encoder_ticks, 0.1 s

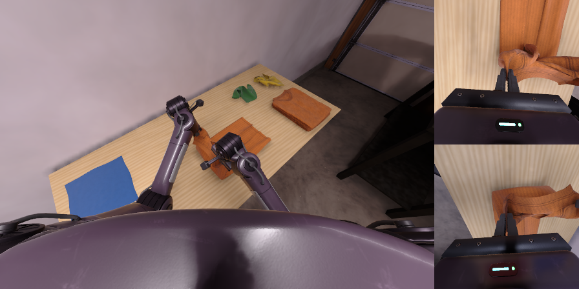R joints -2 5 -34 118 -8 -101 -86, 395 -24 1000, 22 5 -97, 75 62 21, 4. L joints 19 -6 -17 90 45 -101 -76, 547 104 999, 15 -19 -97, -77 -64 0, 4. Torso joints 881. Base. Head 0 58. Camera 123 1 1577, 53 0 -85, 0 -100 0
2027,2108,1659,3388,1952,900,1066,4,2269,1985,1857,3070,2557,895,1184,4,881,0,0,2048,2048,2709

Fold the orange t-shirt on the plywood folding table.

2027,2109,1658,3390,1953,901,1067,1,2267,1986,1857,3073,2558,894,1184,1,881,38,-44,2048,2048,2709
